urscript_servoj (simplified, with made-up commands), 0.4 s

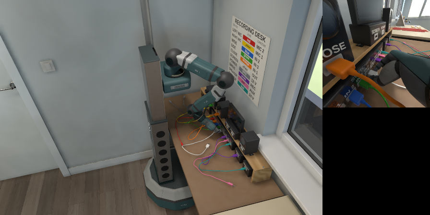R joints 45 97 126 -95 54, 298 -184 47, 64 5 -76, 9 -100 0, 6, tips 15 33 124, 15 63 126, 7 45 63. Torso joints 802. Base. Camera -246 -1338 1219, 11 79 -60, 97 -21 -9
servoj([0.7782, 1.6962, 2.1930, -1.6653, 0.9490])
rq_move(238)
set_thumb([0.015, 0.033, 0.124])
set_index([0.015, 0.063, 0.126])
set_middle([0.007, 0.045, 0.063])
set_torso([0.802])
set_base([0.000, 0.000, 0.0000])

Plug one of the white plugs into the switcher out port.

servoj([0.7738, 1.6912, 2.1890, -1.6571, 0.9483])
rq_move(255)
set_thumb([0.018, 0.048, 0.119])
set_index([0.017, 0.048, 0.120])
set_base([0.000, 0.000, 0.0001])
